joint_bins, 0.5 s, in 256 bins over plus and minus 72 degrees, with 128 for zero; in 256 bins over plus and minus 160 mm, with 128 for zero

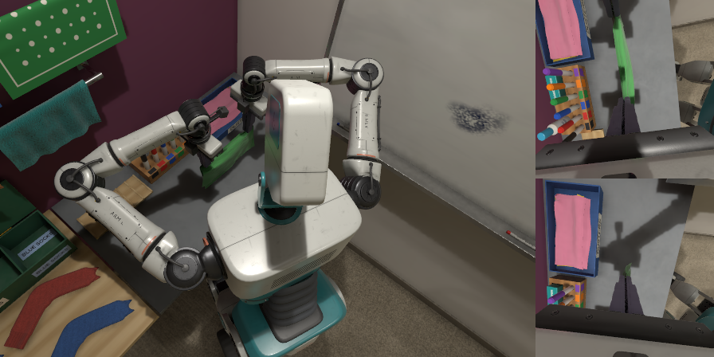R joints 123 29 -108 98 -66 84 -49, 458 -112 911, 8 0 -100, -92 -39 -8, 2. L joints 105 31 -80 114 -77 95 19, 384 69 910, 12 -9 -99, -91 -40 -7, 2. Torso joints 207. Base. Camera -209 239 1799, 44 -30 -85, -46 -89 8

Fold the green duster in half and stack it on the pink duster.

125 136 127 115 122 132 108 0 128 109 125 104 122 126 123 1 128 128 128 128
